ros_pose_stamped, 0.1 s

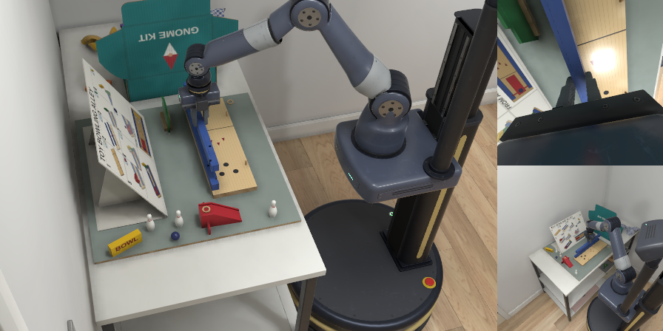R 563 -170 116, 1 0 -100, -100 -1 -1, 21. Base. Camera 824 1198 1409, -20 -65 -73, -96 27 2
pose: {position: {x: 0.5628, y: -0.1701, z: 0.1164}, orientation: {x: -0.709, y: 0.705, z: -0.003, w: 0.001}}
gripper: {position: 0.0212}
base: {forward: 0.0000, left: 0.0000, turn_left: 0.000}

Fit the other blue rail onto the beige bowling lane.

pose: {position: {x: 0.5106, y: -0.1637, z: 0.1198}, orientation: {x: -0.709, y: 0.705, z: -0.001, w: 0.000}}
gripper: {position: 0.0002}
base: {forward: 0.0000, left: -0.0002, turn_left: 0.000}
